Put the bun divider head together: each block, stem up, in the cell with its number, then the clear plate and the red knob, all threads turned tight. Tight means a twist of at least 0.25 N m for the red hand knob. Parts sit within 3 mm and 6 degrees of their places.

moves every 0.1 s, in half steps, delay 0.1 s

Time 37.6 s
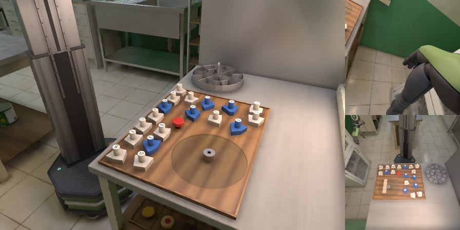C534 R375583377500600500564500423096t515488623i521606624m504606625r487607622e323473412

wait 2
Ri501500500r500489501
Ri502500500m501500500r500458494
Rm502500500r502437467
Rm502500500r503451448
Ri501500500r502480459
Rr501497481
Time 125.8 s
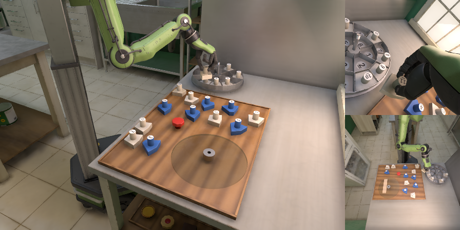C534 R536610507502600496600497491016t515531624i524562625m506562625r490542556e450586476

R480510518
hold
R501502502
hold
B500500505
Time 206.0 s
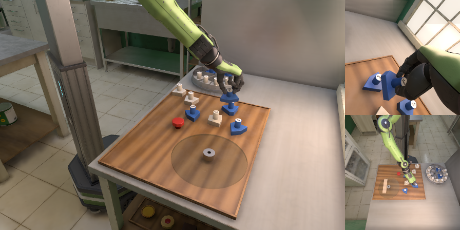C534 R556610454514599501599486505016t515531624i524562625m506562625r490543555e474515436

R503496541504536492500
R499496539503536493500
R494496538504536495500
R491496537504538495500
R489496534505538497500
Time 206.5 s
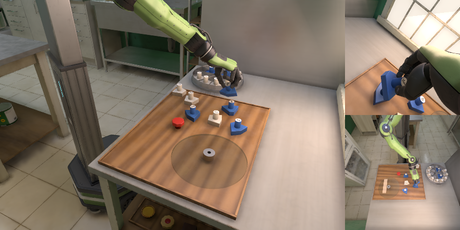C534 R556609464519598499594481470016t515531624i524562625m506562625r490543555e470525439

R487496535505538497500
R483496535504536499500
R481496536506536501500
R481496536505538504500
R479498538506538506500
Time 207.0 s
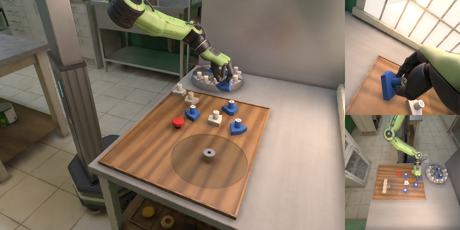C534 R551608473519598498578484439016t515531624i524562625m506562625r490543555e467539447

R480498539507536507500
R480496542507536507500
R481496544508536509500
R481496544508536512500
R484494544508534512500
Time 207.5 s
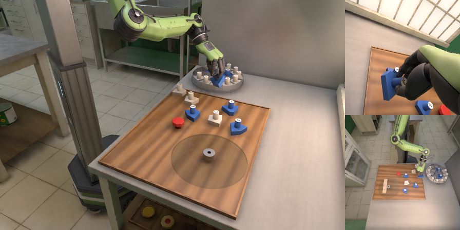C534 R546607485510599500554494416016t515531624i524562625m506562625r490543555e468552461

R485492543508534512500
R489488541506536513500
R491486537506536513500
R495486532504532509500
R496488524503526508500
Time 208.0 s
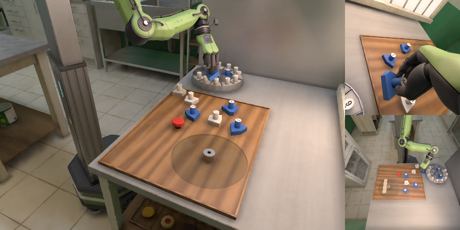C534 R542604495501600504524503403016t515531624i524562625m506562625r490543555e474559476

R499492513501514504500
hold
R500500500500500500500t503514496i498492497
hold
B500500501
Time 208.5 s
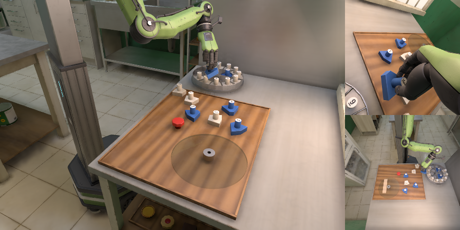C534 R542603497499600504518505402016t516531624i523562625m506562625r490543555e476559479

B500500510
B500500526
R499498503 B500500544
B500500557
B500500564
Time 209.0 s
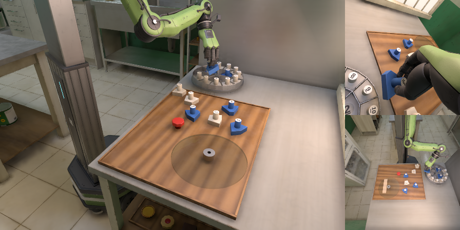C534 R546603513498600505529505404016t516531624i523562625m506562625r490543555e482560488

R499500503 B500500566
Rt501515495 B500500562
R500500500500500500500 B500500551
B500500537
R499500498 B500500520
